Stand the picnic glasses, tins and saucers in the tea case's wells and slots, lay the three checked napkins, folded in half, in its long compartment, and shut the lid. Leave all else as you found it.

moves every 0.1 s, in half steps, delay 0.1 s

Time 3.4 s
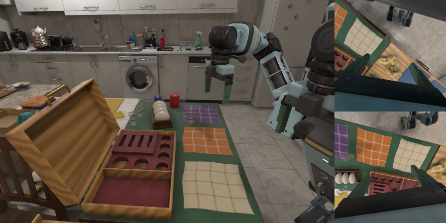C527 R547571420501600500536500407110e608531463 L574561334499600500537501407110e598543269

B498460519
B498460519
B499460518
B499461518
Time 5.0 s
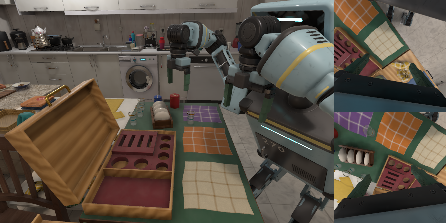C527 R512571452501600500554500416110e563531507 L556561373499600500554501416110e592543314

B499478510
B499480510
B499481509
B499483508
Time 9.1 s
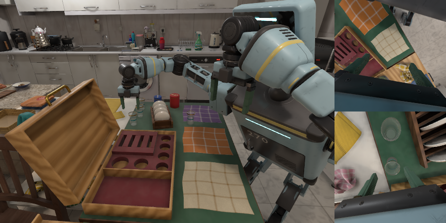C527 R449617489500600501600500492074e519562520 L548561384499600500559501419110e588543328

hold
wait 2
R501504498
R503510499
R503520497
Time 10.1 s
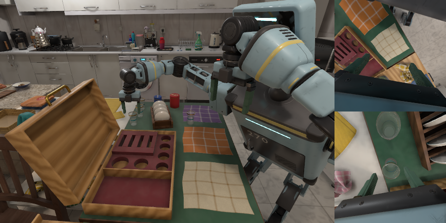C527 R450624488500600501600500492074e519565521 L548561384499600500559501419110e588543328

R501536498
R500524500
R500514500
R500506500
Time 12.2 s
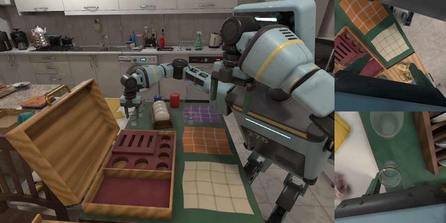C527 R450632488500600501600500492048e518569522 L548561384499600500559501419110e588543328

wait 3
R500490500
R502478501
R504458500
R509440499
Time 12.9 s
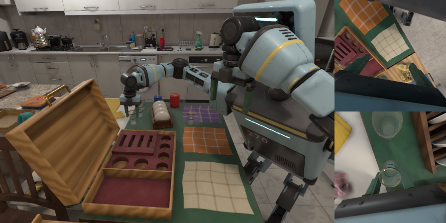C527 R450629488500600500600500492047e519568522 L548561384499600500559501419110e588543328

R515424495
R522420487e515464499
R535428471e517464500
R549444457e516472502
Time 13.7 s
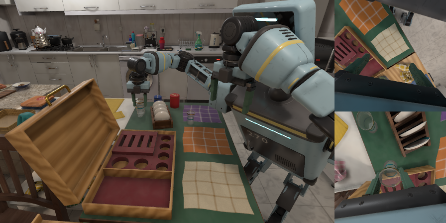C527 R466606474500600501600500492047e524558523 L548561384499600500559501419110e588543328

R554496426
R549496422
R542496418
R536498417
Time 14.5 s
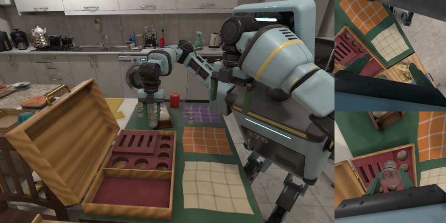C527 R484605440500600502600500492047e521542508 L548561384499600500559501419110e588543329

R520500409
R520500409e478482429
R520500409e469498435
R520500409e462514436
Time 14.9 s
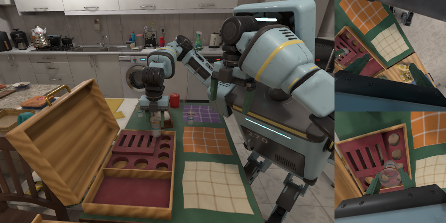C527 R489605421500600502600500492047e517535492 L548561384499600500559501419110e588543329

R519500411e462524438
R518506413e460532436
R517524421e463534439
R515546433e463542445
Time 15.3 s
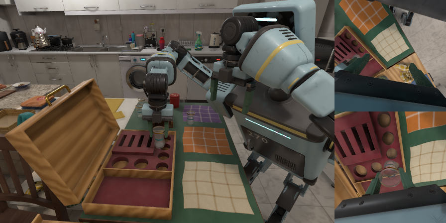C527 R493606402500600502600500492047e509539478 L548561384499600500559501419110e588543329

R508560458e465552467
R500562483e473548487
R500548496
R503528499
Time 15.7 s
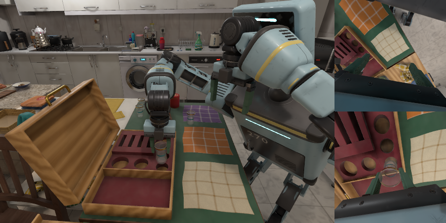C527 R494618395500600501600500492047e502549470 L548561384499600500559501419110e588543328

R502512501
hold
hold
hold
R500502500
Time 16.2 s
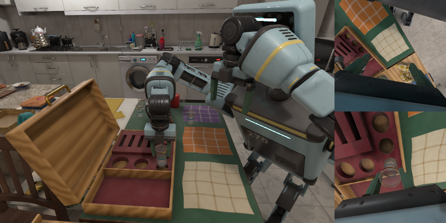C527 R495621395500600501600500492047e501550469 L548561384499600500559501419110e588543329

R500506500
R501512498
R501516498
R503520499
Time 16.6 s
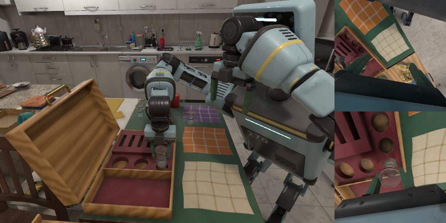C527 R495622394500600501600500492047e501551469 L548561384499600500559501419110e588543329

R503524499
R500524500
R500524500
R500522500
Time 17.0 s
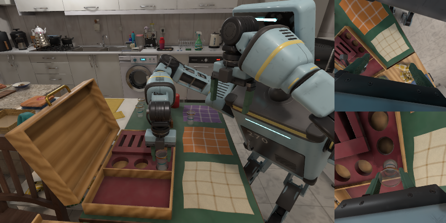C527 R495627394500600501600500492047e500552468 L548561384499600500559501419110e588543328

R500520500
R498514499e493514502
R498510499e492518503
hold
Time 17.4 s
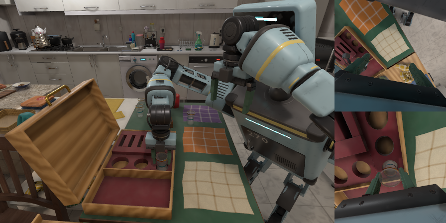C527 R495630394500600501600500492047e499554468 L548561384499600500559501419110e588543328

hold
R497508501500500500500
hold
R497510501500500500519
hold
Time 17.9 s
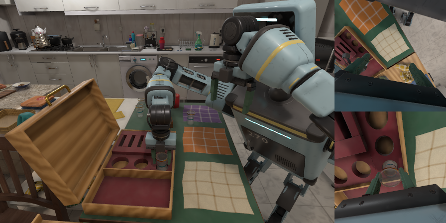C527 R495630394500600501600500492047e499556468 L548561384499600500559501419110e588543328

hold
hold
hold
hold
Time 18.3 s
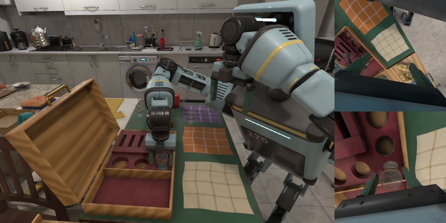C527 R495631394500600501600500492066e498556468 L548561384499600500559501419110e588543329

hold
R500488500
R502476501
R500456500
R500440500
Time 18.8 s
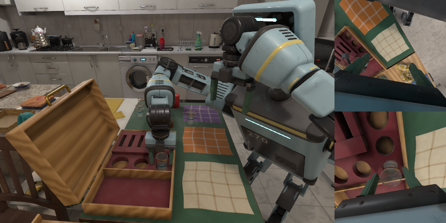C527 R495629394500600501600500492066e499555469 L548561384499600500559501419110e588543329

R500424504
R499418515
R492426538
R486444559
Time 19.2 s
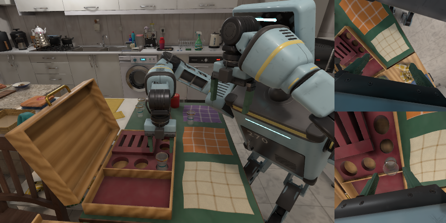C527 R495614395500600501600500492066e502549471 L548561384499600500559501419110e588543328

R484470575
R480488585500500500503e506524579
R479498588
R478500590
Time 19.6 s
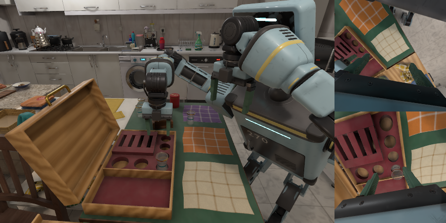C527 R492606408500600500600500492067e504550486 L548561384499600500559501419110e588543328

R479498588
R481498589
R481500589
R479500588
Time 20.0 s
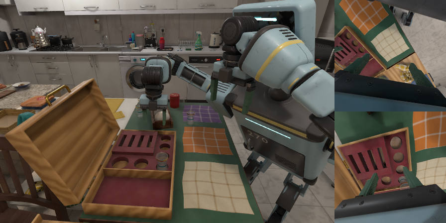C527 R487605430500600500600500493069e508558504 L548561384499600500559501419110e588543328

R477498588
R477500588503502499500
R477500588
R475500589502500501503
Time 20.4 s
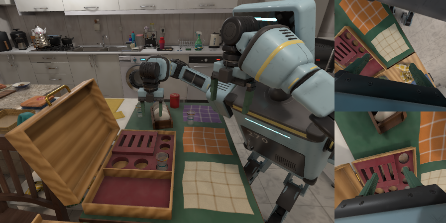C527 R482605449500600500600500492069e514568517 L548561384499600500559501419110e588543328

R473500586
R473500582
R480500557
R489500530
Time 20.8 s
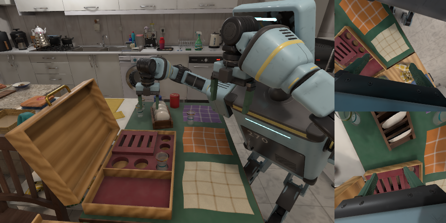C527 R477605467500600500600500493072e519578525 L548561384499600500559501419110e588543328

R492498516
R494498515
R494500517
R494500517
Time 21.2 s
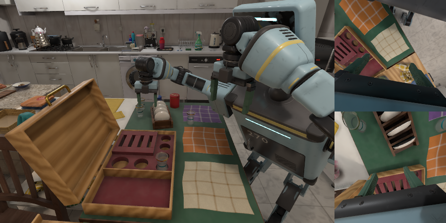C527 R475605472500600501600500493072e520581526 L548561384499600500559501419110e588543328

R494500515
R494500515
R492500516
R492500516
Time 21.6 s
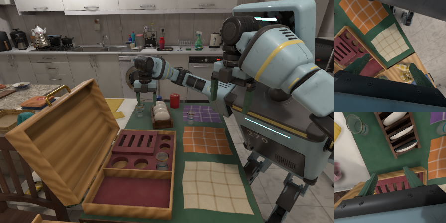C527 R474605476500600501600500492072e521583527 L548561384499600500559501419110e588543328

R493500512
R496500511
R496500509
R496500509e500502500
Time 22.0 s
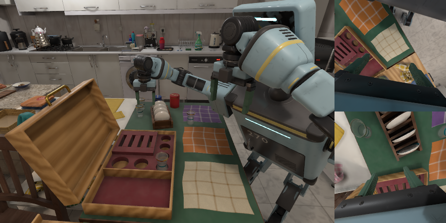C527 R472605478500600501600500493072e521584528 L548561384499600500559501419110e588543328

R496500509501500498500e500500500
R496500509
R494500510500500500500
R496500511
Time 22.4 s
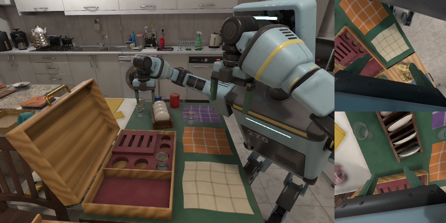C527 R471605481500600501600500493072e521583528 L548561384499600500559501419110e588543328

R496500511e497504497 Le500506504
R496500509e502514501
R496500511
R495496513e504512501
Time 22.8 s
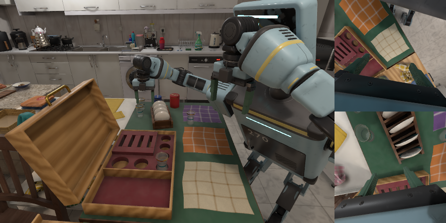C527 R470605482500600501600500493072e522584528 L548561384499600500559501419110e587543328

R496498511e504514501
R496500511
R496498509e502510501
R496500509e504512501
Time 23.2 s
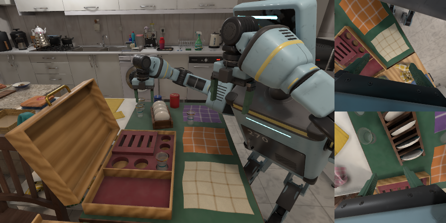C527 R469605485500600501600500493072e523584529 L548561384499600500559501419110e587543328

R496502511e502510501
R487498529e505504504
R474498556500500500503e510500508
R466500577e510498508
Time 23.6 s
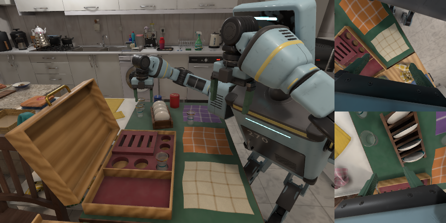C527 R468605487500600500600500493072e523584530 L548561384499600500559501419110e587544328

R462500582e507498505
R463506580e503502503
R466520577
R473538560e538398512 Le499500502
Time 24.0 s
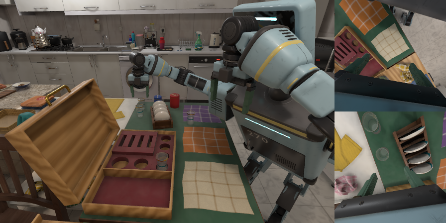C527 R460605505500600500600500493075e525583531 L548561384499600500559501419110e587544328

R484552537502500501500e546370509 Le499500502
R492550516e536366501 Le499500502
R500500500500500500500
hold
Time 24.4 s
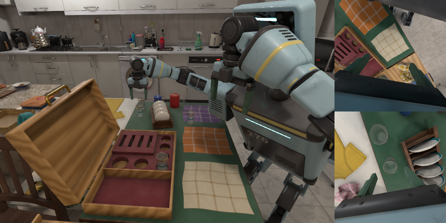C527 R457614514499600500600501493075e528583533 L548561384499600500559501419110e587544329

hold
hold
hold
hold
hold
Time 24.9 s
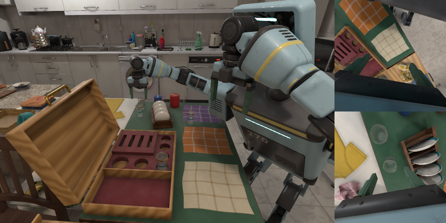C527 R457612514499600500600501493075e528583533 L548561384499600500559501419110e587544329

R499502497
R500504496
R498506493498498499500
R497508490
R497510486497496497500
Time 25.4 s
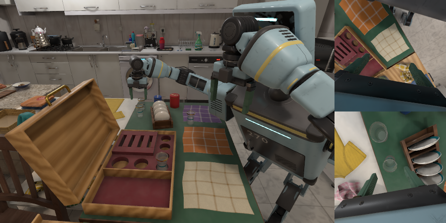C527 R456613513499600499600501494075e528584533 L548561384499600500559501419110e587544329

R498512484497496497500
R496514481497496497500
R495516479496496499500
R494516476496494499500
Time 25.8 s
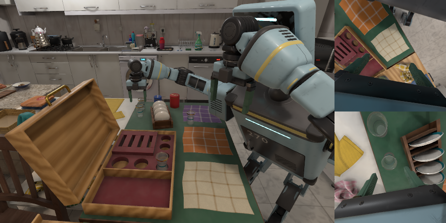C527 R456615510501600497600499496075e526584532 L548561384499600500559501419110e587544329

R496516473497494497500
R494516470497494497500
R492516469497492497500
R493514467497492497500
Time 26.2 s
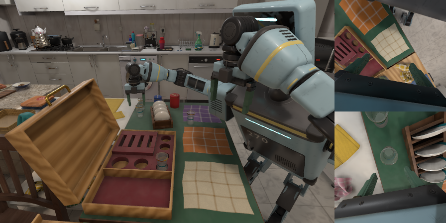C527 R455619503503600495600497501075e524585530 L548561384499600500559501419110e587544329

R494512466496492499500
R494512466496492499500
R495510464497492497500
R494508466499492497500e482502485
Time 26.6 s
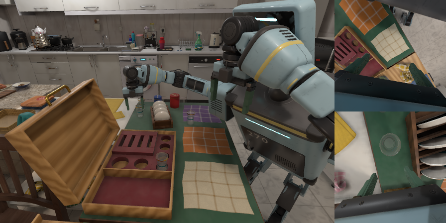C527 R453622496506600493600495507075e521586527 L548561384499600500559501419110e587544329

R494506466498492499500e483500487
R495504468498492499500e489480489 Le503500499
R494500470500492500500e490474488 Le502500501
R494496470500492500500e491470486
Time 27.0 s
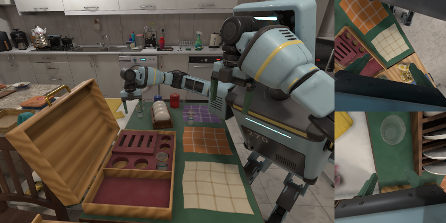C527 R452623490507599492599494512075e517586524 L548561384499600500559501419110e587543328

R492492469503492499500e489466483
R494488472504492501500e491460484
R493486478504494501500e494460487
R495484490504496501500e495460490
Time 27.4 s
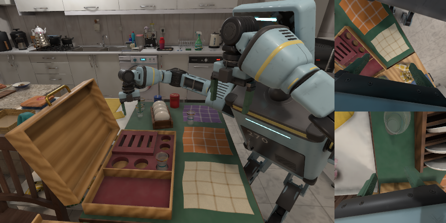C527 R451623485508599493598493517075e515582522 L548561384499600500559501419110e587543328

R494484498506498502500e502468494
R497486503506500502500e502468494
R497488507504502501500e505472498
R499484513503502503500e507476503
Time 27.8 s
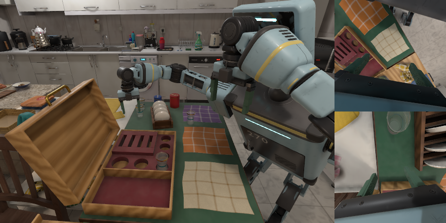C527 R450619484506600497598494518075e515574520 L548561384499600500559501419110e587544329

R500484517503504503500e509474504
R500484522504504501500e512472502
R501484526504506501500e514470503
R502484529503506503500e516476508
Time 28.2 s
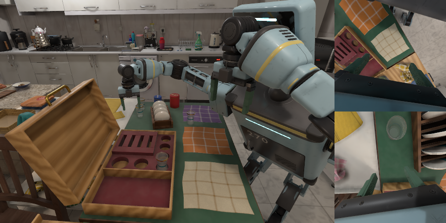C527 R450617488505600499599495515075e517569521 L548561384499600500559501419110e587544328

R502484533503508503500e518478509
R505486536504508501500e520480510
R505488536502508501500e520482510
R506488534501508503500e520480510
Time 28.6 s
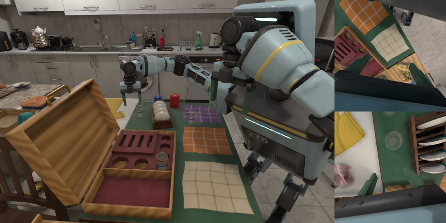C527 R451613496503600501600497509075e521564523 L548561384499600500559501419110e587544328

R508490535501510503500e522482510
R510490536501510503500e519486512
R508492535500508500500e520488510
R509494531500508500500e518490509
